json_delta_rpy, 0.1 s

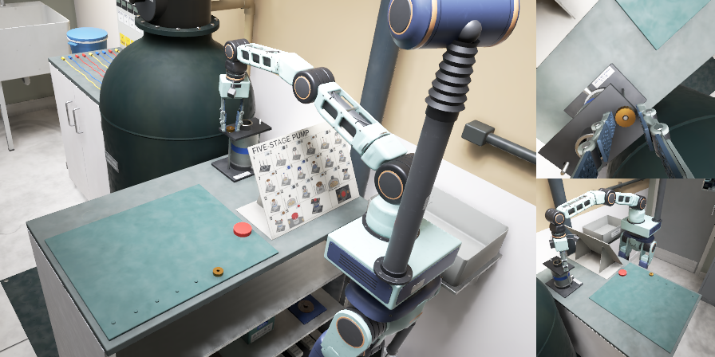R 744 -8 200, 7 0 -100, 46 89 3, 37. Base. Camera -464 911 974, 61 -57 -55, -64 -76 8

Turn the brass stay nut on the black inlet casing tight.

{"arm": {"rotation": {"roll": -0.1, "pitch": -0.2, "yaw": -0.2}, "grip": 0.18}}
